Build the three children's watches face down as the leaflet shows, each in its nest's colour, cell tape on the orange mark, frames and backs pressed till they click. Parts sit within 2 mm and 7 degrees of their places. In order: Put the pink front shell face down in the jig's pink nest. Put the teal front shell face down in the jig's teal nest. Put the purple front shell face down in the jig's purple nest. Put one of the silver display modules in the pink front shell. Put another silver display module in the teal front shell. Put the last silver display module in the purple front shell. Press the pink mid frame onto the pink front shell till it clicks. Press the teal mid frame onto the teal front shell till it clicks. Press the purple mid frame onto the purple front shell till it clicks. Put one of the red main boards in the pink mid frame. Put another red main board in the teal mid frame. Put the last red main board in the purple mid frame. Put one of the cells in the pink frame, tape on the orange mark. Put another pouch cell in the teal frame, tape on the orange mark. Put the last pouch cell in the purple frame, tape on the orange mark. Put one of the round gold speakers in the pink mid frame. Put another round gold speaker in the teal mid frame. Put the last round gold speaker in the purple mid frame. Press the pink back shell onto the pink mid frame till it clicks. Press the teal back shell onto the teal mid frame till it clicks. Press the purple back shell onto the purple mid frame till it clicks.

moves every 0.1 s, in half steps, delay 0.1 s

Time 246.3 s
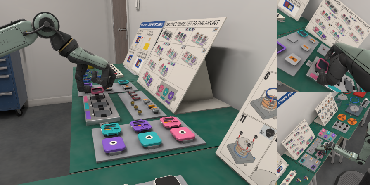C516 R465550441503600507596495527023t522527629i523584630m508554575r487552568e361514386

R500502500
hold
hold
hold
R500504500497500500500
R500508500494498500500
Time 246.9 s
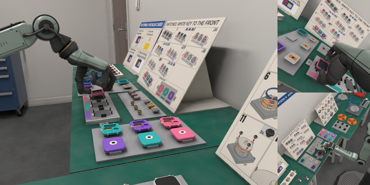C516 R466551440504600506596495527023t522527629i523584630m508554575r487552568e361514386

R501508501
R500506500
R499504499
R497502497
R497502497499500501500
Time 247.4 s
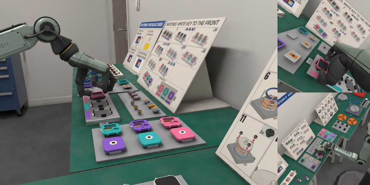C516 R465552440504600504596495528023t522527629i523584630m508554575r487552568e360514386

R499502499496500504500
R500504500493500504500
R501506501493500504500
R501506501494500505500
R500506500496500504500
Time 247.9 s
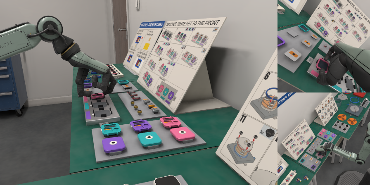C516 R465554440500600499596500528023t522527629i523584630m508554575r487552568e363513388

R500504500496500501500
hold
hold
R500502500t500508497i501492497
Rt500503499i500497499
